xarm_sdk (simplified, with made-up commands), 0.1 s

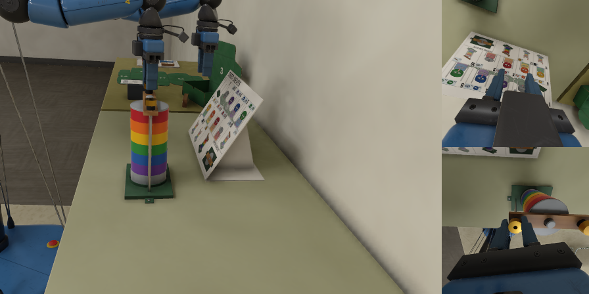R 553 74 267, -1 0 -100, 69 -72 0, 27. L 631 286 283, 0 0 -100, -61 80 0, 46. Base. Camera 1046 -815 513, -27 88 -38, 94 33 9
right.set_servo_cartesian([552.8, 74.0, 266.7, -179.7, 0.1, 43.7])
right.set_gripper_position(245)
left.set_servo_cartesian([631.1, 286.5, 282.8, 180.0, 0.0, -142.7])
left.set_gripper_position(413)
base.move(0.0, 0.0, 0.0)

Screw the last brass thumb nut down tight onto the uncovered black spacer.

right.set_servo_cartesian([553.4, 73.4, 267.4, -180.2, 0.3, 46.7])
right.set_gripper_position(489)
left.set_servo_cartesian([631.2, 286.3, 282.8, 180.0, 0.0, -142.7])
base.move(0.0, -0.1, 0.0)
